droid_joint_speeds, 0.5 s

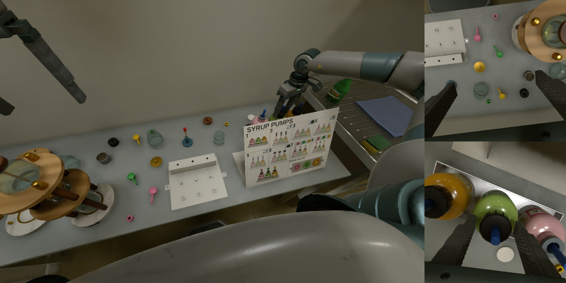R joints 95 67 -110 95 -89 74 -165, 572 -503 945, 0 0 -100, -21 98 0, 62. L joints 130 51 -99 118 -57 98 -113, 455 258 1281, 0 0 -100, 0 100 0, 128. Torso joints 775. Base. Head -15 55. Camera 125 -20 1489, 55 -15 -82, -26 -97 0

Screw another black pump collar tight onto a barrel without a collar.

[0.00, 0.01, 0.00, 0.02, -0.01, -0.01, 0.01, 0.68, 0.00, 0.00, 0.00, 0.00, 0.00, 0.00, 0.00, 0.00, 0.000, 0.000, 0.000, 0.000, 0.00, 0.00]
